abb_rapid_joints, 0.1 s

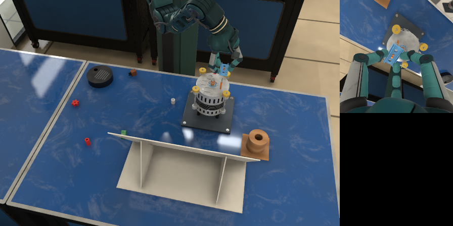R joints -86 47 91 32 -103 148, 49 535 246, -4 5 -100, 71 -70 -6, 28, tips 0 -30 153, 16 9 149, -16 9 149. Torso joints 676. Base. Camera 614 1116 981, -33 -53 -78, -84 54 -1
MoveAbsJ [-86.4,46.9,90.7,32.4,-103.2,148.5], vmax, fine, tool0;
g_MoveTo 27.8;
Set_thumb [0.0,-30.2,153.1];
Set_index [15.9,9.2,149.2];
Set_middle [-15.6,9.0,149.4];
Set_torso [675.5];
Set_base [0.0,0.0,0.0];

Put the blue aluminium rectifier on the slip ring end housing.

MoveAbsJ [-86.3,45.6,90.4,32.5,-101.6,147.6], vmax, fine, tool0;
g_MoveTo 12.8;
Set_thumb [0.0,-14.6,147.3];
Set_index [7.4,4.6,145.0];
Set_middle [-7.1,4.5,145.2];
